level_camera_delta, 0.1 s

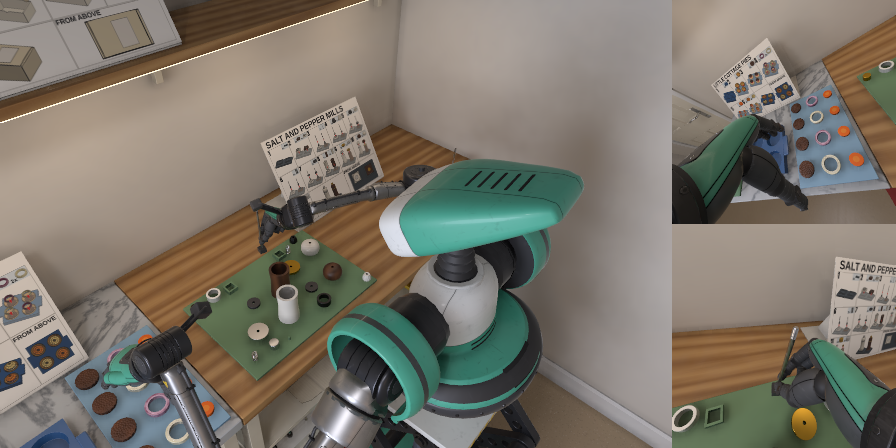R -202 913 997, -44 90 -7, -18 -1 98, 0, tips 15 40 124, 16 56 125, 7 44 65, -10 42 58, -22 41 52. L -334 798 481, 0 100 0, 88 0 -47, 96, tips 15 12 123, 21 -106 124, 4 -106 125, -13 -107 122, -28 -104 102. Base. Camera 1037, 0 65 76, 100 0 0

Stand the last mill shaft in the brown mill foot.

R540486538500515499500t501506498i501495498m500500500r500499501l501500500 L500500500 B500500500
